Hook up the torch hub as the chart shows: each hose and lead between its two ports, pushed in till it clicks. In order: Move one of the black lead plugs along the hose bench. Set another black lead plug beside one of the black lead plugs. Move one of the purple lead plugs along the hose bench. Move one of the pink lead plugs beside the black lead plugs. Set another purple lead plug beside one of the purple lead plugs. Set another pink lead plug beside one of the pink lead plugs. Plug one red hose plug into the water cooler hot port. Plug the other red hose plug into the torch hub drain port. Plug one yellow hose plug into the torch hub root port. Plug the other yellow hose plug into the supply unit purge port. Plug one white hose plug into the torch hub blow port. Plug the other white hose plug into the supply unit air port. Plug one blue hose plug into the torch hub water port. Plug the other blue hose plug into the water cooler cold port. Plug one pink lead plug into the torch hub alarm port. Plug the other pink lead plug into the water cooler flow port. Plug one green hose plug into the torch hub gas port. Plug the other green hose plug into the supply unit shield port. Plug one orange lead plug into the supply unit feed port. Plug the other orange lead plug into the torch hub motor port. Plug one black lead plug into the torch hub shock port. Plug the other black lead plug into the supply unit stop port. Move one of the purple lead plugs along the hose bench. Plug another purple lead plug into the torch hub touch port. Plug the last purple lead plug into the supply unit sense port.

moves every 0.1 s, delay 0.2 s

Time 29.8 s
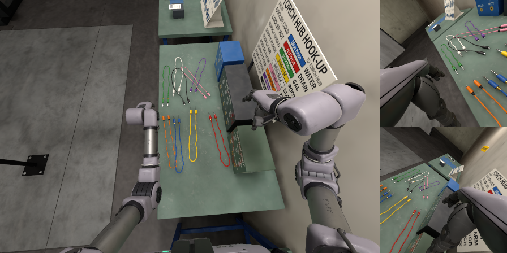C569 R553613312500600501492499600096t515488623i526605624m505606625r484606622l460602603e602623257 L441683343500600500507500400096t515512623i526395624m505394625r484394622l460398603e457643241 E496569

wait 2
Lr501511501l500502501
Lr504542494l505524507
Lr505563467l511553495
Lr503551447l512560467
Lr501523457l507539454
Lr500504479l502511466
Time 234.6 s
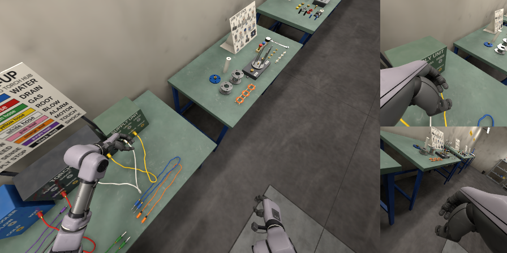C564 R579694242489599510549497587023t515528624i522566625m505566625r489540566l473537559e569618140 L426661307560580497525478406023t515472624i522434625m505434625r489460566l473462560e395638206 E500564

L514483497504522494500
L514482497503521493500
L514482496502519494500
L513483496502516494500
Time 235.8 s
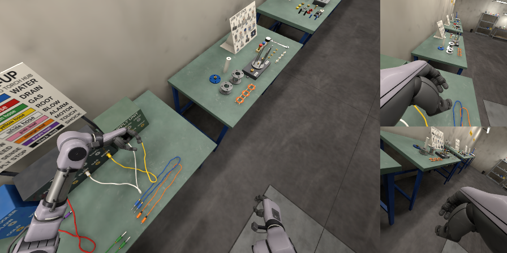C564 R579694242489599510549497587023t515528624i522566625m505566625r489540566l473537559e568618140 L437647303564572472473486405023t515472624i522434625m505434625r489460566l473462560e384630215 E500564

B499503510
B499505518
B500507525
B499509533
B499511539
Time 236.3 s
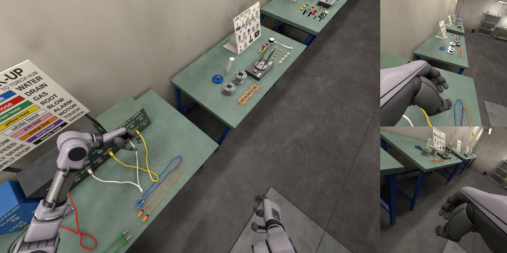C564 R579694242489599510549497587023t515528624i522566625m505566625r489540566l473537559e569618141 L437647303564572472473486405023t515472624i522434625m505434625r489460566l473462560e383630214 E500564

B498512545
B498514552
B498515559
B498517564
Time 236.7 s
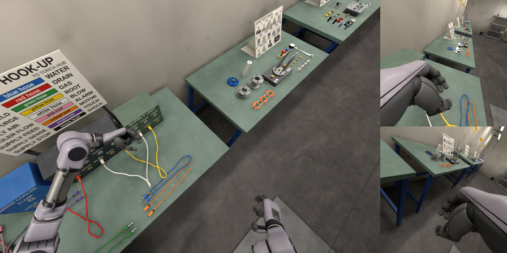C564 R579694242489599510549497587023t515528624i522566625m505566625r489540566l473537559e569618142 L437647303564572472473486405023t515472624i522434625m505434625r489460566l473462560e383630212 E500564

B497518568
B496519572
B496520575
B497521580
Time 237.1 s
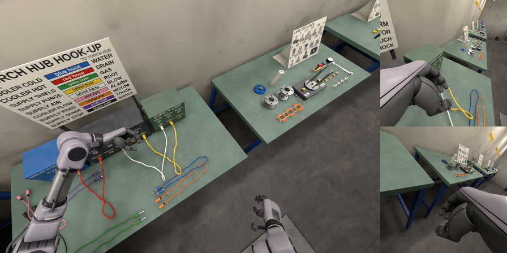C564 R579694242489599510549497587023t515528624i522566625m505566625r489540566l473537559e569618142 L437647303564572472473486405023t515472624i522434625m505434625r489460566l473462560e383630212 E500564

B497522581
B496522585
B496523587
B496523586
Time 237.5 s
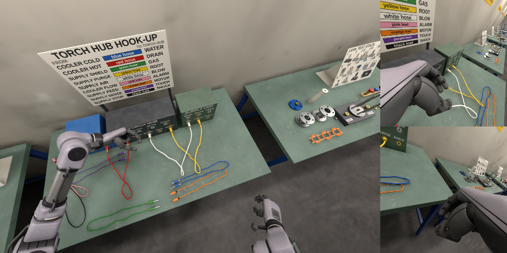C564 R579694242489599510549497587023t515528624i522566625m505566625r489540566l473537559e568618140 L437647303564572472473486405023t515472624i522434625m505434625r489460566l473462560e384630215 E500564

B496523587
B496523586
B496523585
B496521581
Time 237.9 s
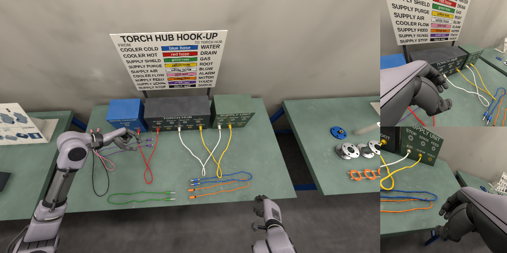C564 R579694242489599509549497587023t515528624i522566625m505566625r489540566l473537559e568618140 L437647303564572472473486405023t515472624i522434625m505434625r489460566l473462560e384630215 E500564

B496521580
B497520577
B497519573
B497518568
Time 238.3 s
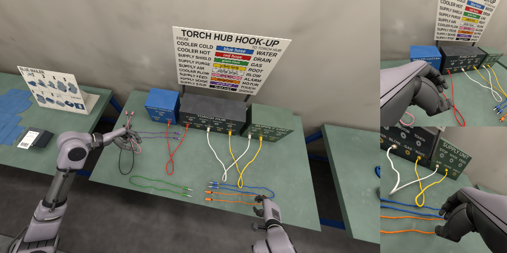C564 R579694242490599509549497587023t515528624i522566625m505566625r489540566l473537559e569618142 L437647303564572472473486405023t515472624i522434625m505434625r489460566l473462560e382630211 E500564

B497517562
B498515557
B498514553
B498512546
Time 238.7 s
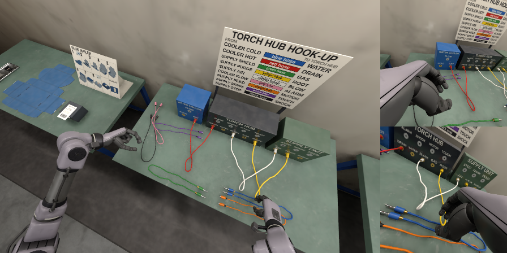C564 R579694242489599509549497587023t515528624i522566625m505566625r489540566l473537559e569618142 L437647303564572472473486405023t515472624i522434625m505434625r489460566l473462560e383630212 E500564

B499511540
B499509533
B499507525
B499505519
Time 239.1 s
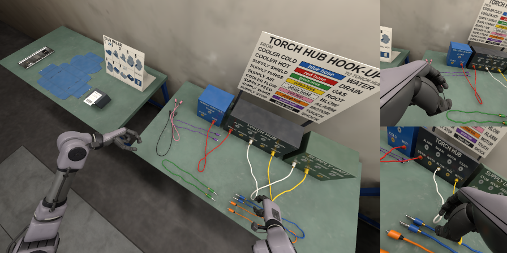C564 R579694242489599510549497587023t515528624i522566625m505566625r489540566l473537559e568618140 L437647303564572472473486405023t515472624i522434625m505434625r489460566l473462560e384630215 E500564

B500503511
hold
hold
hold
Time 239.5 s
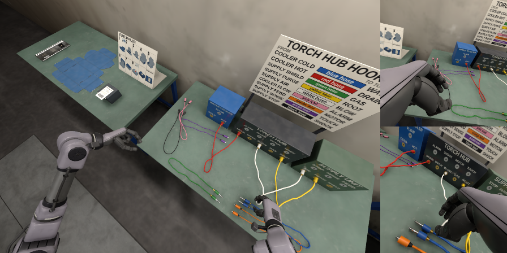C564 R579694242489599510549497587023t515528624i522566625m505566625r489540566l473537559e568618140 L437647303564572472473486405023t515472624i522434625m505434625r489460566l473462560e384630215 E500564

hold
hold
R497508502
R494517505
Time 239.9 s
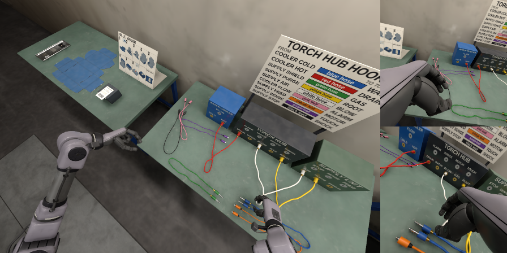C564 R579694242489599510549497587023t515528624i522566625m505566625r489540566l473537559e568618140 L437647303564572472473486405023t515472624i522434625m505434625r489460566l473462560e384630215 E500564

R489522509500501500500
R487523512
R487524512500501500500
R488525511
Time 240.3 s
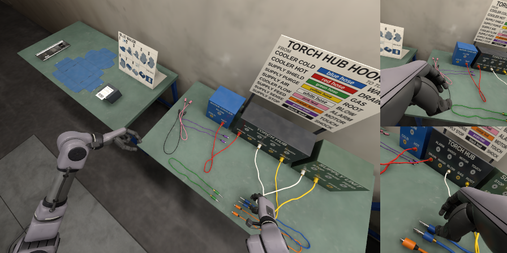C564 R575702245490599510550497586023t515528624i522566625m505566625r489540566l473537559e559625145 L437647303564572472473486405023t515472624i522434625m505434625r489460566l473462560e384630215 E500564

R493522507
R498518503
R503510504
R505504508
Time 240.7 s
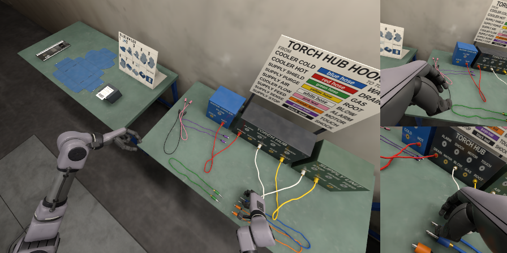C564 R572712249490599510551497586023t515528624i522566625m505566625r489540566l473537559e553630150 L437647303564572472473486405023t515472624i522434625m505434625r489460566l473462560e384630215 E500564

R506500510
R506499510
R503495505
R501491499
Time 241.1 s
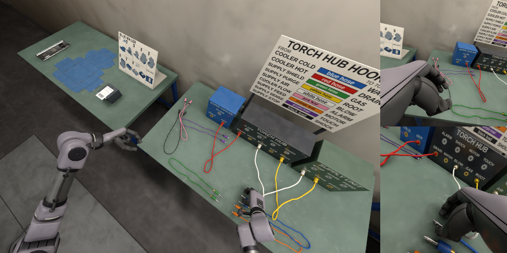C564 R574712252490599510551497586023t515528624i522566625m505566625r489540566l473537559e556633153 L437647303564572472473486405023t515472624i522434625m505434625r489460566l473462560e384630215 E500564

R505485490
R512481482
R516484478
R514491479
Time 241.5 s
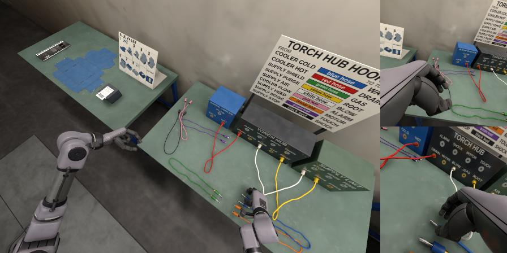C564 R578706248490599510551497586023t515528624i522566625m505566625r489540566l473537559e560628148 L437647303564572472473486405023t515472624i522434625m505434625r489460566l473462560e384630215 E500564

R508496487
hold
hold
hold
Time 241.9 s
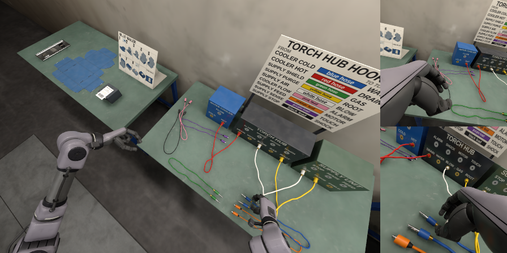C564 R581704243490599510551497586023t515528624i522566625m505566625r489540566l473537559e568623144 L437647303564572472473486405023t515472624i522434625m505434625r489460566l473462560e384630215 E500564

R498505502500503500500
R495511506500506500500
R492514510500509500500
R491514511500510500500
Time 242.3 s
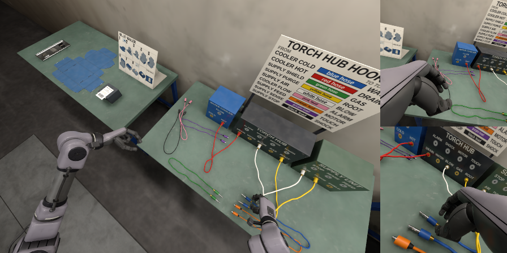C564 R580706244490599510554497584023t515528624i522566625m505566625r489540566l473537559e564625146 L437647303564572472473486405023t515472624i522434625m505434625r489460566l473462560e384630215 E500564

R493513508500508500500
R497512503
R504508498500502500500
R508504494
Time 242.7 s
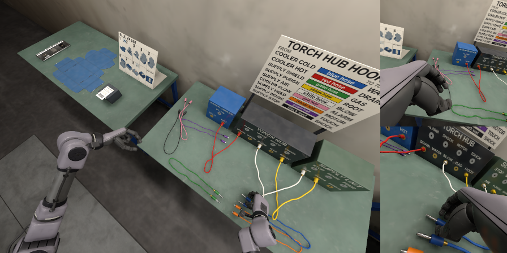C564 R577712248491599511563497578023t515528624i522566625m505566625r489540566l473537559e556630150 L437647303564572472473486405023t515472624i522434625m505434625r489460566l473462560e384630215 E500564

R507502494
hold
hold
hold
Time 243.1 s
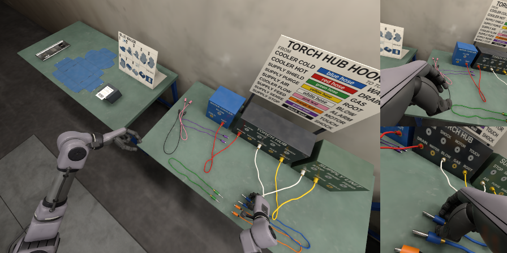C564 R580713246491599511564497577022t515528624i522566625m505565625r489540566l473537559e559630149 L437647303564572472473486405023t515472624i522434625m505434625r489460566l473462560e384630215 E500564

Rt500501500i500499500m500499500
Rt500504500i500495500m500496500
hold
Rt500505500i500495500m500496500
Rt500505500i500495500m500496500
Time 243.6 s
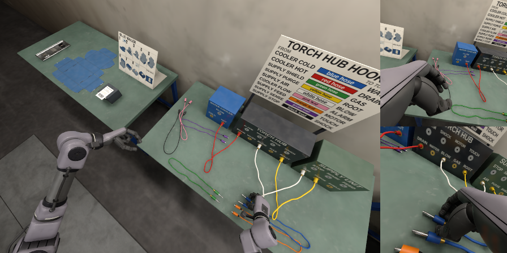C564 R580713246491599511564497577017t515530624i522562625m505562625r489540566l473537559e559629149 L437647303564572472473486405023t515472624i522434625m505434625r489460566l473462560e384630215 E500564

Rt500505500i500495500m500496500
Rt500501500i500500499m500496501
Ri500501499m500496500
Rt500510497i500494498m500498498r500500499
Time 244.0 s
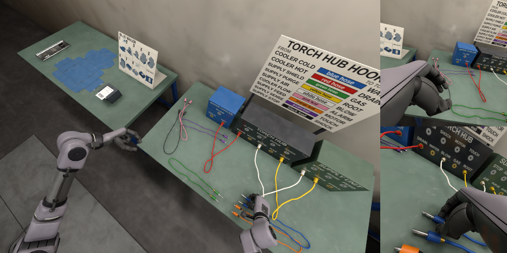C564 R580713246491599511564497577012t515532625i522559626m505559625r489540566l473537559e559629149 L437647303564572472473486405023t515472624i522434625m505434625r489460566l473462560e384630215 E500564

Rt502525491i499487496m500492495r500500497l500501498
Rt504536483i498481493m500486492l500500497
Rt505538481i498480492m500484492r500500497
Rr500500497l500500498
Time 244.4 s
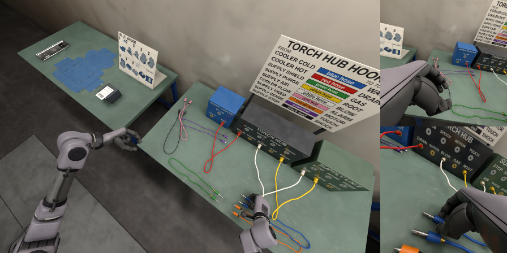C564 R580713246491599511564497577009t514534624i521559625m505557624r489540564l473538558e559629149 L437647303564572472473486405023t515472624i522434625m505434625r489460566l473462560e384630215 E500564

Rl500500498
Ri498479491r500500497l500500498
Rr500500497l500500498
R500500500t505534484i498480492m500485492l500501498
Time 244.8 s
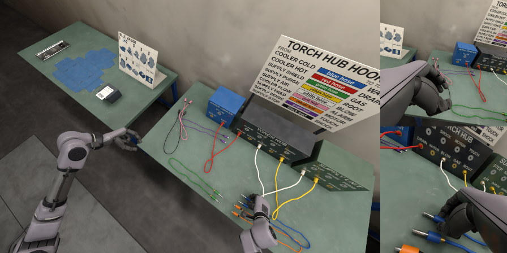C564 R580713246491599511564497577008t514535624i521559626m505557624r489540561l473537555e559629149 L437647303564572472473486405023t515472624i522434625m505434625r489460566l473462560e384630215 E500564

R500491500t504529488i499483494m500488494r500501497l500501498
R500480500500501500500t504525490i499485495m500489495l500501498
R500469501499506501500t503523492i499486495m500490496
R501463502497512503500t503522492i499487495m500491496r500501499l500501499
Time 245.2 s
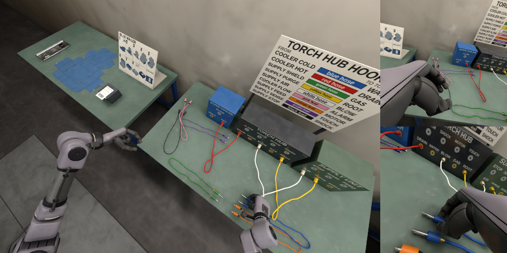C564 R580709246491599511564497577008t514535624i521559626m505557625r488541557l473538552e559628148 L437647303564572472473486405023t515472624i522434625m505434625r489460566l473462560e384630215 E500564

R501461504495517505500t503520493i499487496r500502499
R501462506495519505500t503520493i499488496m500492496l500501499
R500468513495520506500t503519494l500501499
R500476520496520506500m500492497
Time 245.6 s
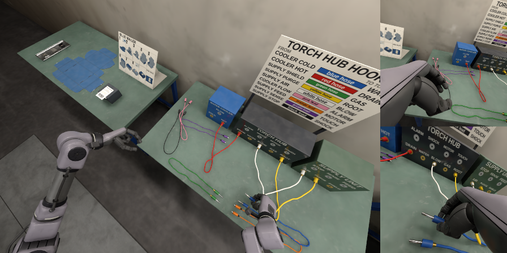C564 R580693247487599509579505561009t514534625i521558626m505557625r488543556l472539551e554629148 L437647303564572472473486405023t515472624i522434625m505434625r489460566l473462560e384630215 E500564

R500484527496521507500t503518494i499489496
R499492531496521507500
R498497533497521507500
R498500533497521507500
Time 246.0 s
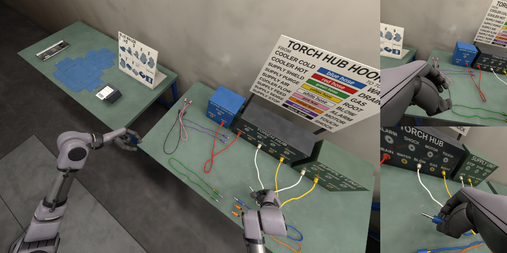C564 R579686257480598508593516534009t514534625i521558626m505557626r488543556l472540551e551640164 L437647303564572472473486405023t515472624i522434625m505434625r489460566l473462560e384630215 E500564

R498502533498521508500
R498503532499520507500
R498505531499520507500
R497506533500521507500
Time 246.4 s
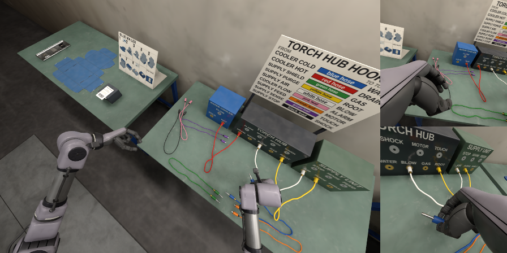C564 R578686269473595512596526508009t514534625i521558626m505557626r488543556l472540551e551649184 L437647303564572472473486405023t515472624i522434625m505434625r489460566l473462560e384630215 E500564

R497507533501520507500
R497509533501520507500
R497511534502519507500
R498513536502518507500
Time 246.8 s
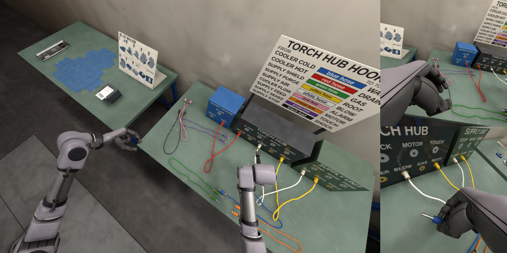C564 R577689283468592522591536480009t514534625i521558626m505557626r488543556l472540551e553652201 L437647303564572472473486405023t515472624i522434625m505434625r489460566l473462560e384630215 E500564

R499515538502517506500
R501517539503516505500
R505518538503513504500
R508518534502510503500
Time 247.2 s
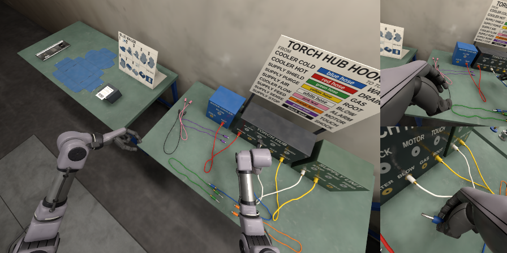C564 R576695299467588533579546458009t514534625i521558626m505557626r488543556l472540551e555652216 L437647303564572472473486405023t515472624i522434625m505434625r489460566l473462560e384630215 E500564

R509514525501506502500
R508510516501504501500
R505506508
hold
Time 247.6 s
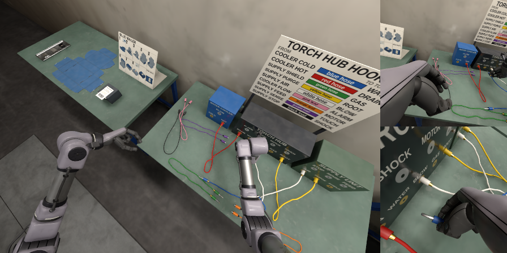C564 R580702313468586540570550449009t514534625i521558626m505557626r488543556l472540551e559650227 L437647303564572472473486405023t515472624i522434625m505434625r489460566l473462560e384630215 E500564

hold
hold
R503499505499503501500
R507499510498506502500
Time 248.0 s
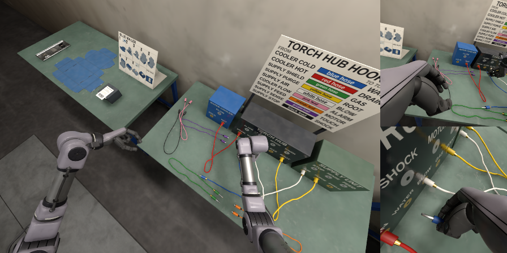C564 R580703314468586540570550449009t514534625i521558626m505557626r488543556l472540551e559650227 L437647303564572472473486405023t515472624i522434625m505434625r489460566l473462560e384630215 E500564

R511498515497507502500
R512498514497505501500
R510499512498503501500
R507500509
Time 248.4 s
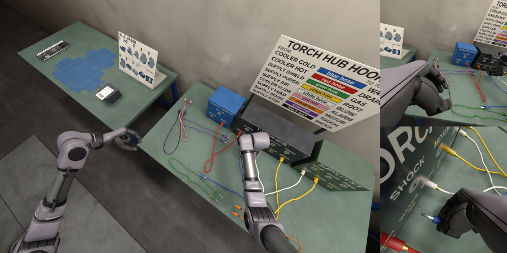C564 R583703318469586540564550442009t514534625i521558626m505557626r488543556l472540551e562648235 L437647303564572472473486405023t515472624i522434625m505434625r489460566l473462560e384630215 E500564

R505500507
R504500506
R503499505
R503500504
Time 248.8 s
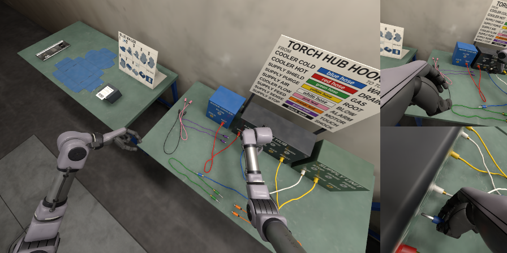C564 R586702322469586540563550441009t514534625i521558626m505557626r488543556l472540551e564646239 L437647303564572472473486405023t515472624i522434625m505434625r489460566l473462560e384630215 E500564

hold
hold
hold
R502498503502500498500t503521493i499487496m500491496
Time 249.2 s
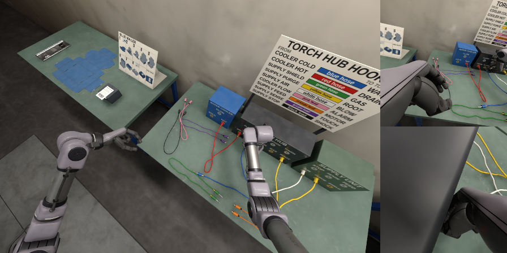C564 R587702323469586540563550441009t514534625i521558626m505557626r488543556l472540551e564645240 L437647303564572472473486405023t515472624i522434625m505434625r489460566l473462560e384630215 E500564

R504496507504500497500t505532486i498482493m500486493r500500501l500500501
R506496509504501497500t506539481i498478490m500482490
R507496511
R508496512t506539480i498477490
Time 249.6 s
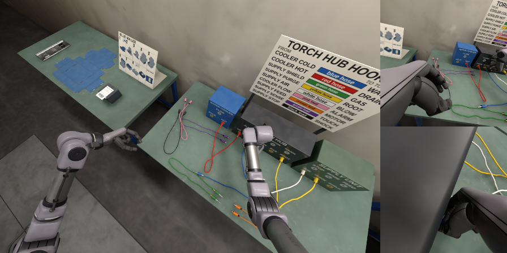C564 R588702325472586543564550442007t514535625i521558626m505557626r488543556l472540551e564645240 L437647303564572472473486405023t515472624i522434625m505434625r489460566l473462560e384630215 E500564

R509496513m500481490r500500499l500500499
R510496514
R509496513
R507495511
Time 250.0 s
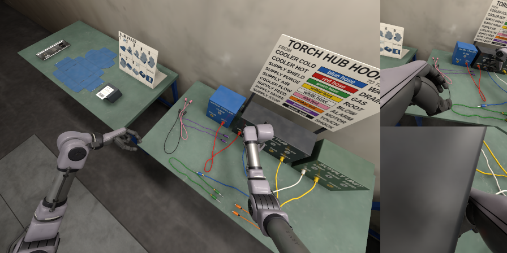C564 R590702327472586542564550442007t513536625i521558626m505557626r488543556l472540551e565644243 L437647303564572472473486405023t515472624i522434625m505434625r489460566l473462560e384630215 E500564

hold
hold
R503498505500499501500t507538481
R501501501498499502500t506529488i499484493m500487493r500499502l500499502
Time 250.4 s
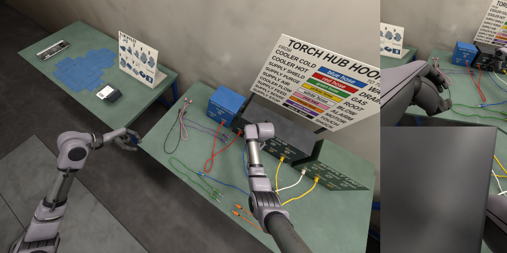C564 R591702328472586542564550441007t512536624i521558626m505557626r488543556l472540551e565643244 L437647303564572472473486405023t515472624i522434625m505434625r489460566l473462560e384630215 E500564

R500501501498500502500t504509496i500497497m500499497r500497506l500499504
R500500500t503495500i501507499m500507500r500499507l501498508
Rt502493500i501508499m500508500r500500507
R501497496500499500500t502492500i501507500m500508501r500499505
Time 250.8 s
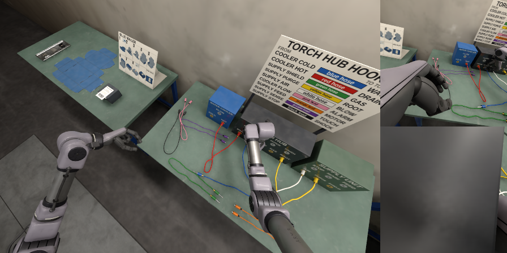C564 R590702328469586540563550440011t514534624i522560625m505560625r489541561l473539555e566643245 L437647303564572472473486405023t515472624i522434625m505434625r489460566l473462560e384630215 E500564

R499489485500498500500i500503500m500504500l500500502
R497483473499496499500t500499500m500501500
R494483464498491498500i500499500m500499500
R493485461498485497500
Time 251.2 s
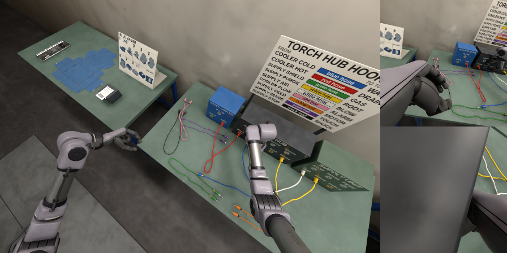C564 R590698322469587539565549442025t516527624i522566625m505567625r489540566l473538559e567646238 L437647303564572472473486405023t515472624i522434625m505434625r489460566l473462560e384630215 E500564

R494490464498481496500
R496493467497479494500
R498495472497478494500
R499496474498477494500
